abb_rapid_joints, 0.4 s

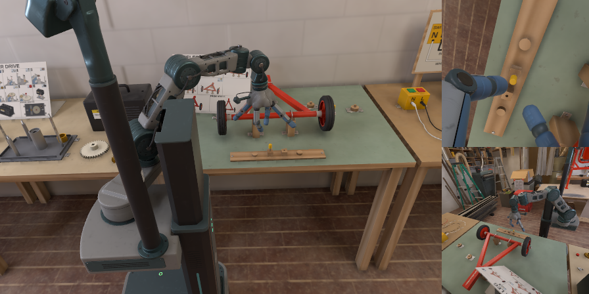R joints 113 37 35 68 21 74 -51, -443 -342 161, -8 7 -99, -49 -87 -2, 33, tips 0 -26 158, 124 0 138, 0 26 158, -124 0 138. Torso joints 565. Base. Camera -296 752 875, 2 -80 -60, -100 2 -6
MoveAbsJ [113.2,37.0,35.4,67.9,21.1,73.5,-51.0], vmax, fine, tool0;
g_MoveTo 32.7;
Set_thumb [0.0,-25.5,157.8];
Set_index [124.0,0.0,138.2];
Set_middle [0.0,26.1,157.8];
Set_ring [-123.8,0.0,138.4];
Set_torso [565.5];
Set_base [0.0,0.0,0.0];

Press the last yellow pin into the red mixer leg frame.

MoveAbsJ [118.5,39.5,43.8,59.6,0.3,76.5,-21.3], vmax, fine, tool0;
g_MoveTo 32.4;
Set_thumb [0.0,-25.0,157.4];
Set_index [123.9,0.0,138.9];
Set_middle [0.0,25.8,157.9];
Set_ring [-123.3,0.0,139.4];
Set_base [-0.1,0.0,0.0];
